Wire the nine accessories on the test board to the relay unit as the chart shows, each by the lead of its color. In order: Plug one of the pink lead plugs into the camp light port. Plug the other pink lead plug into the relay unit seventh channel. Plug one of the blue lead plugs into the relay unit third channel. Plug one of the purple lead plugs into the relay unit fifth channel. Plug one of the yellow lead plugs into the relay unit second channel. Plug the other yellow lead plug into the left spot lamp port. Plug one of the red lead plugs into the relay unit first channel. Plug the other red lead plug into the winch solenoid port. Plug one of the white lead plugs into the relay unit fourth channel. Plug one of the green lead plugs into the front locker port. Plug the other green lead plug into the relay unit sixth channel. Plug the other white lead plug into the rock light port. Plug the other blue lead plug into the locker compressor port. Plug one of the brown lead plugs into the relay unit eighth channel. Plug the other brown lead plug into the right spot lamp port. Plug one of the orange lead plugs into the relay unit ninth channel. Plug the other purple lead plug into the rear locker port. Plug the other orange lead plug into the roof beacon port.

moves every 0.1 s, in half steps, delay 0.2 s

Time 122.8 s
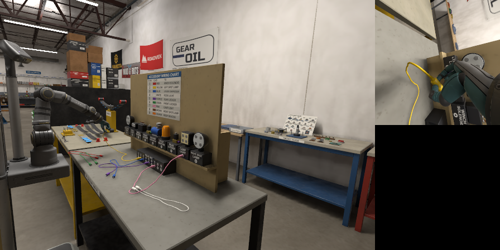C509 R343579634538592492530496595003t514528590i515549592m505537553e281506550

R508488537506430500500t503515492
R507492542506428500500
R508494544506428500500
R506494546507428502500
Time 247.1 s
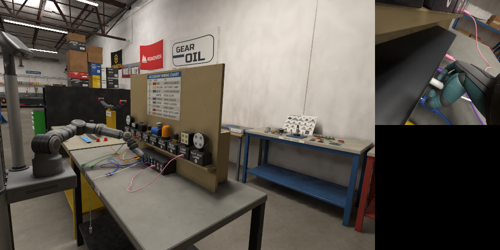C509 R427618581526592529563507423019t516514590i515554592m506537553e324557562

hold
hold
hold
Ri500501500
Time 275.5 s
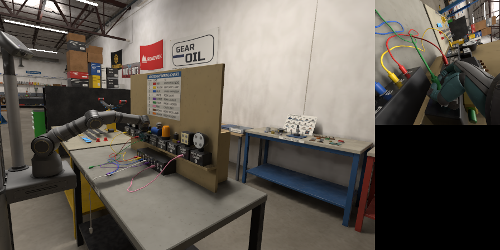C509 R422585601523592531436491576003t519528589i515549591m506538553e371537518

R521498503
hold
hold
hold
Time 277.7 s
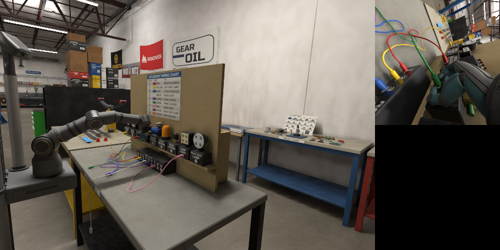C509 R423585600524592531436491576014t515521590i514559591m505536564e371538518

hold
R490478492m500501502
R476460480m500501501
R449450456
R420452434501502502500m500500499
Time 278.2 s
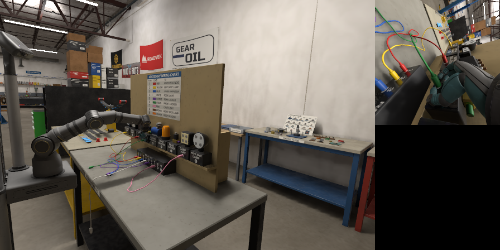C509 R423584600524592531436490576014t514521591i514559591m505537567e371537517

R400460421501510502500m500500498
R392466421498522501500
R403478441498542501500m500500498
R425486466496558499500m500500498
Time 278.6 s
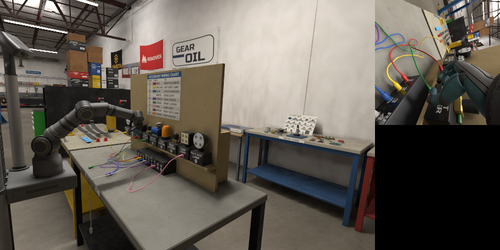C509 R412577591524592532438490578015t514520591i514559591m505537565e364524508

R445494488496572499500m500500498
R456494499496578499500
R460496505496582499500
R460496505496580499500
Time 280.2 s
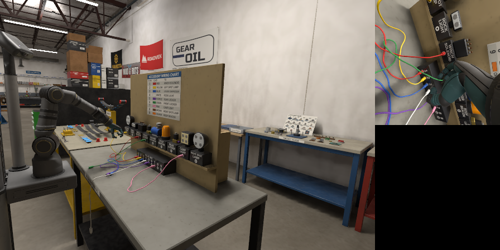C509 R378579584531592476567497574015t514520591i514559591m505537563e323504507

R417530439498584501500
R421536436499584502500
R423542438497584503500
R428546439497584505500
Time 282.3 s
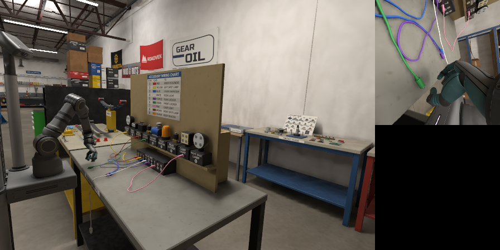C509 R342613557480591464587500451015t514520591i514559591m505537563e340515528

R505554505
R505554503500494500500e522532529
R502550501
R502542499
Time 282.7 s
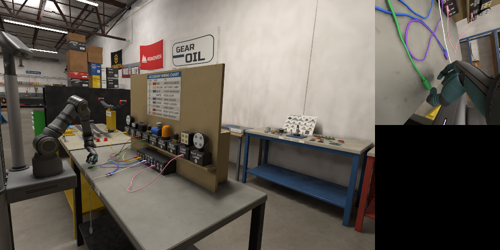C509 R343618558481591464588500453015t514520591i514559591m505537563e341518531

R502528499
hold
R501506498
Rt500504500i500496500
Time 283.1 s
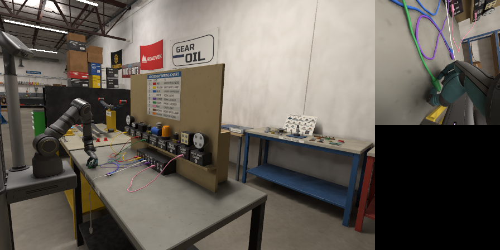C509 R343624558482591463589499454015t514520591i514559591m505537563e344522535

Rt500505500i500495500
hold
Ri500495500
Ri500495500
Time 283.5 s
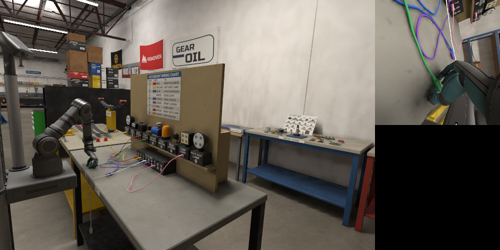C509 R343625558482591463589500454010t514524591i514555591m505537563e344522535

Rt500501500
Rt500502500i500495500
Rt500500499i500499500
Rt501503498i501496498m500500499
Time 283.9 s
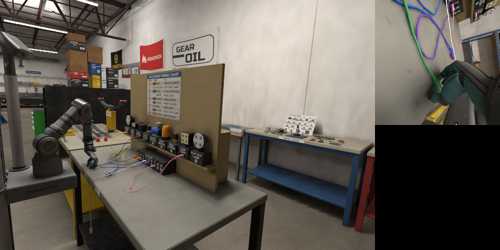C509 R343625558482591463589500454006t514526591i515551592m505537563e344522535

Rt501507496i501493496m500500497
Rt501510495i502490494
R502498499t500506498i501494497m500500497
Rt501504499i501496498m500500497
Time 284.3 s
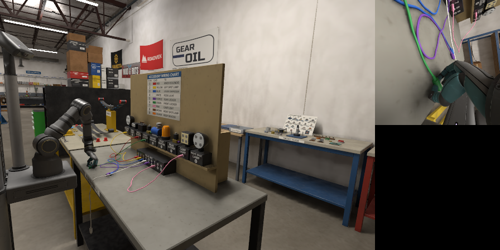C509 R343625558482591463589500454004t515527589i515549591m505537561e344522535

hold
Rm500500497
hold
hold
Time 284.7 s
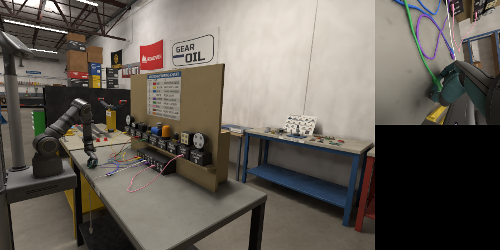C509 R343625558482591463589500454004t515527590i516550591m505537558e344522535

R504476501500498500500t500504498m500500498
R509456502501494502500
R526444503501480504500
R543444507500466508500t500504499m500501498
R565450510501450512500
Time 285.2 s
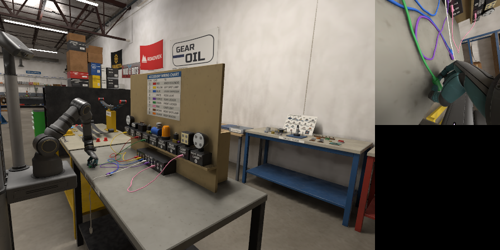C509 R343623558482591463589500455004t515527590i516550591m505537555e343521534

R578452512502440514500
R586454512502434516500
R588456512502432516500t501506498i501494498
R588460512500432515500t501507497i501493497e486470442
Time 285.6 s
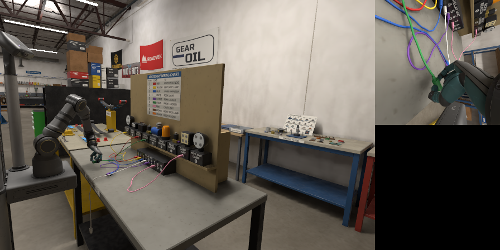C509 R351615559485591461596505474004t515526590i516549591m505538553e341515527

R587466510500430515500t501508497i501492497e487476445
R584474504498430515500t501509496i502491495
R581480501495430514500t501511496i502490495
R578486498491430513500t501512495i502489494
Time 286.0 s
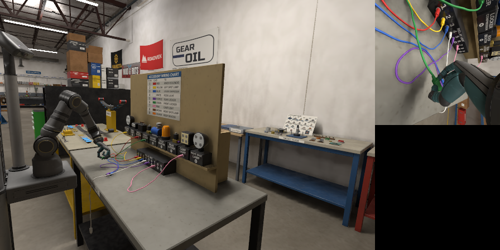C509 R365608562492590456598514513004t515527590i515549591m505538553e339510516

R578492496491430513500
R575494494489430513500
R575496492489430513500i497489493
R575496492489430513500
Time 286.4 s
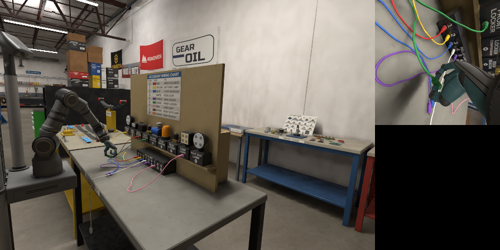C509 R376606562501588452588522541002t514528590i521548591m505538553e338508512

R575496492491430513500
R575498492491430513500t504511495
R572498491493430512500e539510467
R570500490494430510500e543514460
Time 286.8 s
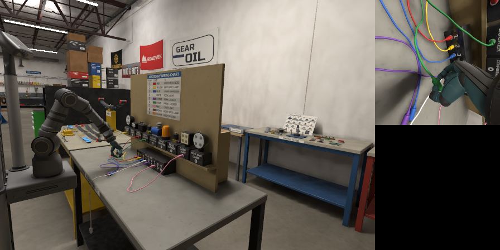C509 R388606561514585450563531571003t514528590i515549591m505538553e341509508

R565502487500430506500
R560506484505430505500
R555510481511430503500
R551514480515430502500
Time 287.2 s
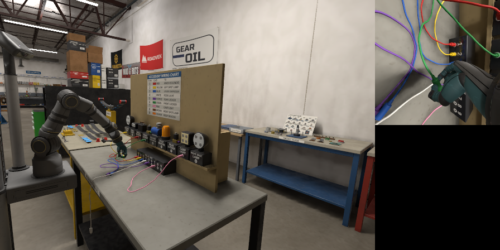C509 R398606560525585453537536586003t515527590i515549591m505538553e346510504

R551516480519430501500
R549516481521430501500
R549514481523432500500
R551514480523432500500
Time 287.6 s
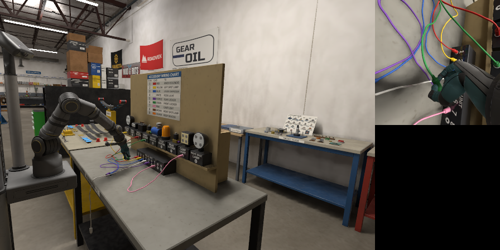C509 R406608558537588470503531595003t516527590i515549591m505538553e354515493

R551518482523432502500
R555524487522432504500
R555532496521436509500
R550536501517444510500
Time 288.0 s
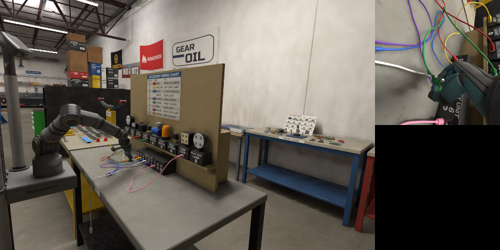C509 R413610556542590493470521593003t516527590i515549591m505538553e365530475

R541536508513454511500
R526526505508468508500
R514516505
Rt500507497i501492496
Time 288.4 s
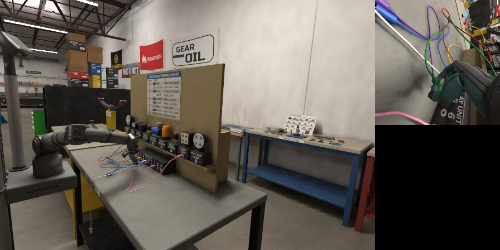C509 R421615556537592514442510581003t516527590i515549591m505538553e374550470

Rt500504498i501495497
hold
hold
hold
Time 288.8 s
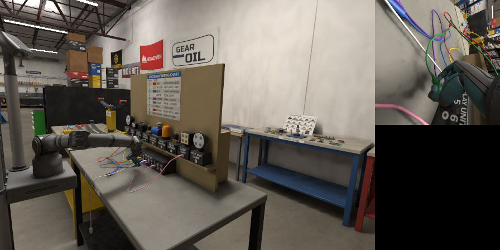C509 R422617557533592519436507576004t516527590i515549592m505538553e376555472

hold
hold
R499498502
hold
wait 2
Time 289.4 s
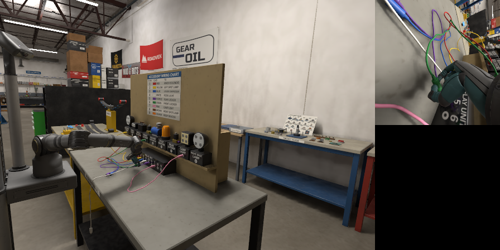C509 R422617557533592519436507577004t516526590i515549591m505538553e376555472

R500500500
hold
hold
hold
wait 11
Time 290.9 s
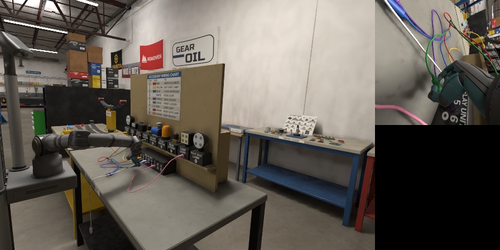C509 R422617557533592519436507577004t516526590i515549591m505538553e376555472

hold
Rt499505499
hold
hold
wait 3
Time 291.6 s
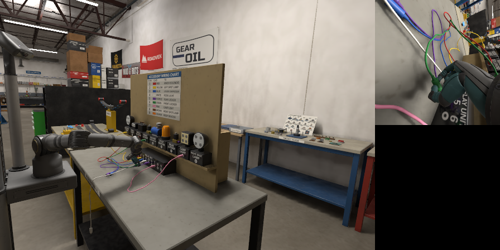C509 R422617557533592519436507577004t515526591i515549591m505538553e376555472

hold
hold
hold
hold
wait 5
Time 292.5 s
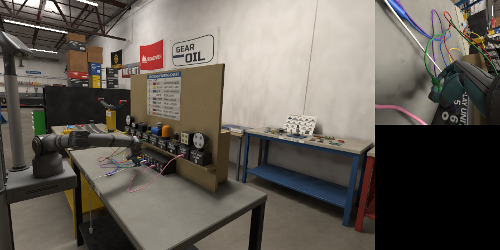C509 R422617557533592519436507577004t514526591i515549591m505538553e376555472

hold
hold
hold
hold
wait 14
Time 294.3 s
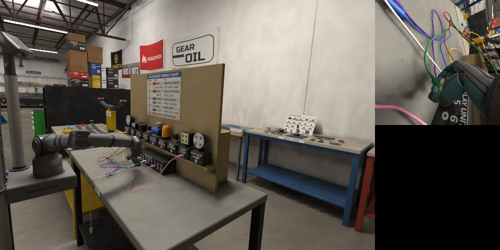C509 R422617557533592519436507577004t514526591i515549591m505538553e376555472

hold
Rt501506497i501495498
hold
hold
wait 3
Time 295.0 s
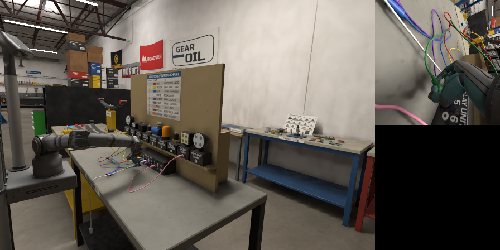C509 R422617557533592519436507577004t515526590i515549591m505538553e376555472

hold
hold
hold
hold
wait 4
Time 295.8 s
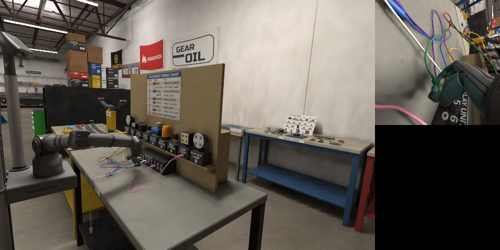C509 R422617557533592519436507577004t515527590i515549592m505538553e376555472

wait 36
Rt500505499i501494497
hold
hold
hold
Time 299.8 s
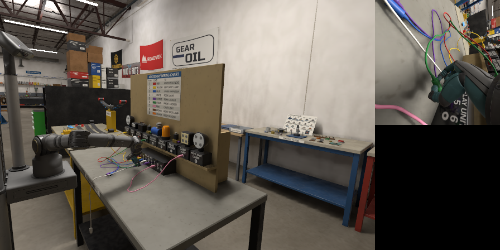C509 R422617557533592519436507577004t515526590i515549592m505538553e376555472

hold
hold
hold
hold
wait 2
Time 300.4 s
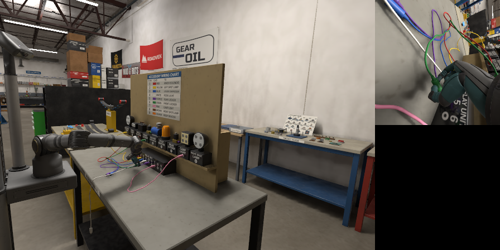C509 R422617557533592519436507577004t515526591i515549591m505538553e376555472

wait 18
R523502500497494503500
R544506503492488508500
R563508510490486511500
R570508521490486511500
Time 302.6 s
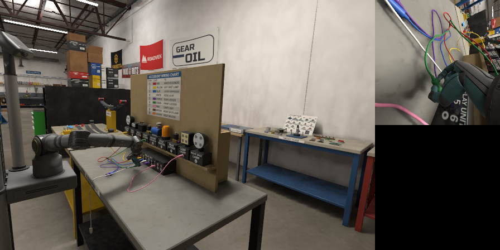C509 R423617557533593519435507576004t515526591i515549591m505538553e376555472

R561506525
R548502526t500507497
R535502524t501508496i502493496
R528500521t500507497i501494497
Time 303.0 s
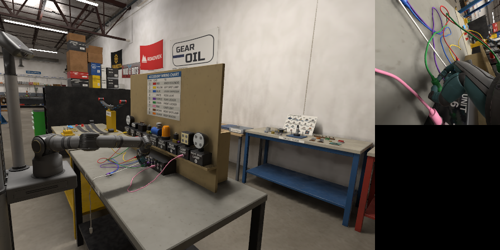C509 R433618560526595517430507571004t515526591i515549591m505538553e381560484

R522500519t501505497i501495497
R517500516
R514498513
R513498509t500505498
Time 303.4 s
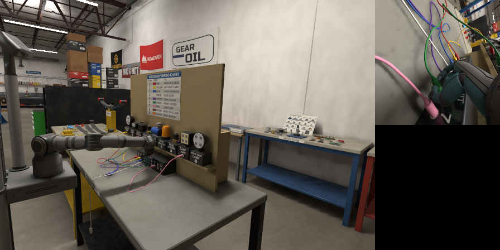C509 R437619563526595516430507571004t515526590i516549591m505538553e383562493

R510498506
hold
Rt500506498
Rt500507497i501493497
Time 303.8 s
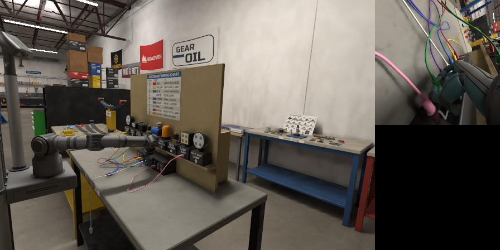C509 R438618565526595516430507571004t515526590i516549591m505538553e383563496

Rt500509497i501492496
Rt500510496i501491495
Rt501513494i502489493
R505500503t501517491i503485490
R507500504i503484490
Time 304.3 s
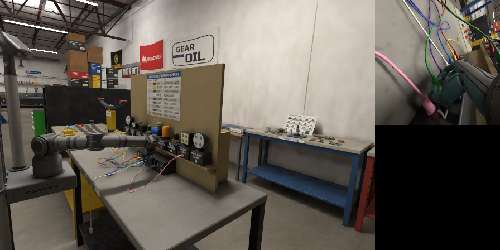C509 R438618565526595516430507571004t515527590i515549591m505538553e383563496

R510500506t502518491
R512500507t501517491i503483489
R513500509
R515500508
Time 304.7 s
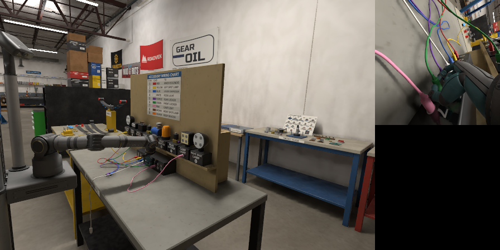C509 R439618565526595516430507571003t516528590i516549591m505538553e383564498

R515500510
R515500510
hold
hold
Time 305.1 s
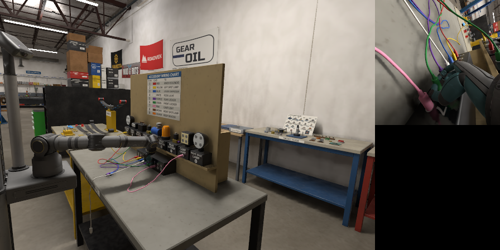C509 R440618566526595516429507570003t516528590i516549591m505538553e383565500

hold
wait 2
R504500501
R501500498t500513493i502487492
Rt500505498i501495498
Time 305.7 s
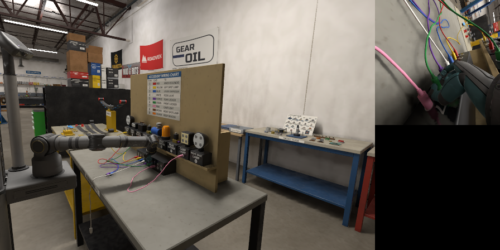C509 R440619566526595516429508570003t517528590i516549591m505538553e383565502

Rt500499500i500501500
Rt500498500
Rt500498500i499501500
Rt500497501i500502500
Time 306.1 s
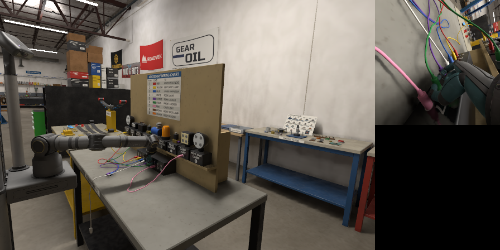C509 R440618566527595516429508570004t517528590i516551592m505538553e383564500

Rt500495500i500503500
hold
Rt499494500i499503499
Rt499494501
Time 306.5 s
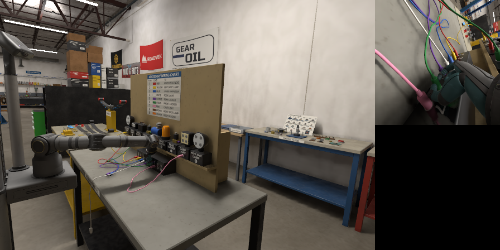C509 R440618566527595516430508571006t518527590i516552592m505538553e383564500

Rt499493501
Ri500503501
hold
Rt499493502
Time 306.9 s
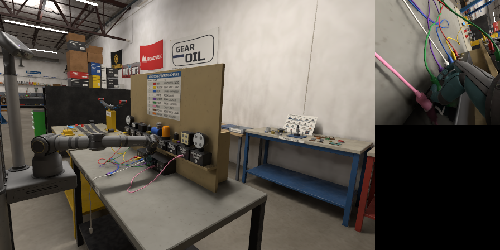C509 R440618566527595516430508571008t517525589i515553590m505538553e383564500

hold
Rt499492503i500503502
hold
R501500496t497495502i499502502m500499510
R493482489502502499500t498500501i499501500
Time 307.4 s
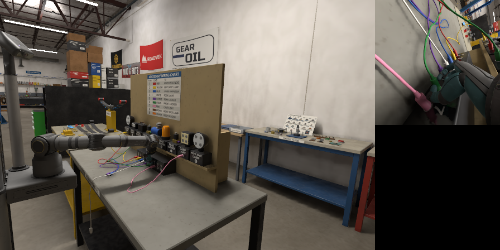C509 R440618566527595516430508571009t517524589i516553591m505538553e383564500

R477460483503504497500t498501500i499500500m500499508e495472433
R445448481511510495500t499499499i500498499
R413448490515514494500t500504497i501493497m500500499
R392464521518514499500t500501500i500499500m500501500
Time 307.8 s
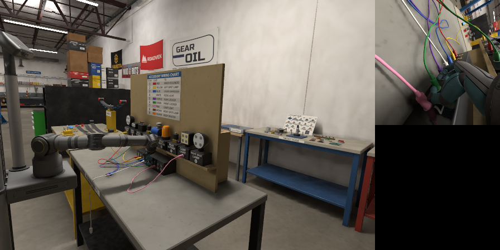C509 R440616565527595516430508571009t515523591i515555592m505537562e383563497

R385482558520510505500t500504499i500498499m500500499
R392496585520504511500t500500501i499503501m500500501
R404504592518502512500
R427512582513500511500
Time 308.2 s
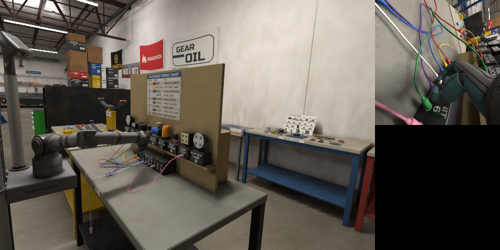C509 R427610567531593522436503576006t515525590i515552591m505537562e380556481

R451520563510500508500
R473520538
R489514520503500503500
hold
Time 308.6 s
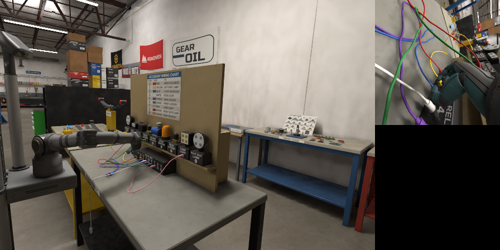C509 R414611579526592528436494577007t514525590i515553591m505537562e380556482

hold
hold
hold
R503512505
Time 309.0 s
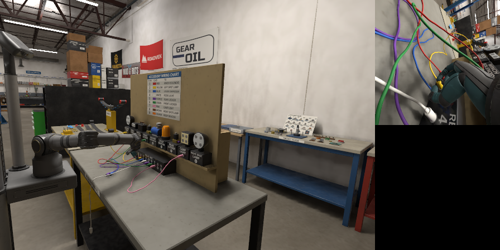C509 R412613582524592529436492577007t514525590i515553591m505537562e380557483

R508522508
R512532513
R512534513t500502500i500498500
R509526512t500505500i500496500
R508516508i500496500
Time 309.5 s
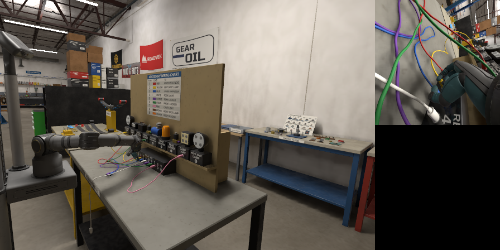C509 R413616583524592530436492577007t514525590i515553591m505537562e381559485

R508506508i500496500
R510502508t500499500i500499500
R511500510t501505497i501494497m500500498
R511500510t500499500i500499500m499500500
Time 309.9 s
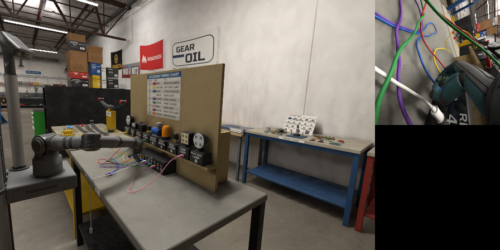C509 R415619584524592529436492577000t515530590i515549591m505537562e382561487

R511498510t501505498i501494497m500500499
R511498510t500507497i501493497m500500497
R510498508t500506497i501494497
R512498507
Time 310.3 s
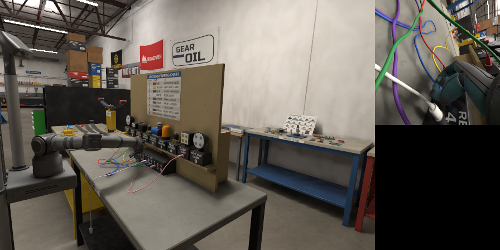C509 R416619586524592529436492577000t515531589i516547590m505536561e382562489

R513500509t500505498i501495498m500500497
R513500509t499503499i501496499
R512500507t499502500i501497499m500500497
Ri500498499m500500497
